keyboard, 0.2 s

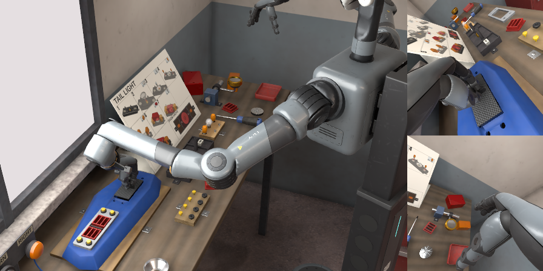R 229 821 1940, 0 100 0, -74 0 67, 96, tips 17 -13 122, 29 106 123, 6 107 125, -18 107 121. L -232 1108 1358, 0 100 1, -40 1 -92, 0, tips 17 -42 122, 24 -58 124, 6 -57 124, -14 -43 57. Base. Camera 1181, 0 56 83, 100 -1 0

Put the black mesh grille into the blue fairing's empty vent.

L> f6 thumb 0 1 1 middle 0 -2 1
